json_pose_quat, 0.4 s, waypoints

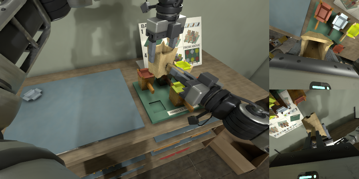R 461 59 1098, 56 83 -1, -81 54 22, 13. L 506 128 1115, 0 0 -100, 83 -55 0, 71. Base. Head 26 45. Camera 113 36 1338, 63 32 -71, 45 -90 0
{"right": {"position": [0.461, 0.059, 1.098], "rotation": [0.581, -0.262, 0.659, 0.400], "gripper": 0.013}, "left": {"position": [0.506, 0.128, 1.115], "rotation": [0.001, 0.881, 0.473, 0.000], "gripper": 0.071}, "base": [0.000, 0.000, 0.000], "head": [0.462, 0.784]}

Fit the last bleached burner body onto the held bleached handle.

{"right": {"position": [0.462, 0.061, 1.098], "rotation": [0.336, 0.064, 0.707, 0.619], "gripper": 0.000}, "left": {"position": [0.505, 0.127, 1.116], "rotation": [0.002, 0.881, 0.473, 0.000], "gripper": 0.061}}
